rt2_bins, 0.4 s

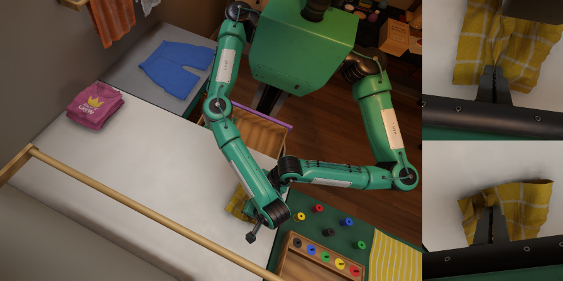R 653 98 812, -12 -18 -98, 1 -98 18, 3. L 555 103 812, 20 -18 -96, 0 -98 18, 3. Base. Camera 896 -35 1664, -48 -14 -87, -42 90 9

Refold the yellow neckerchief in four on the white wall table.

0 128 125 131 139 127 128 138 128 126 130 140 128 128 138 128 128 128
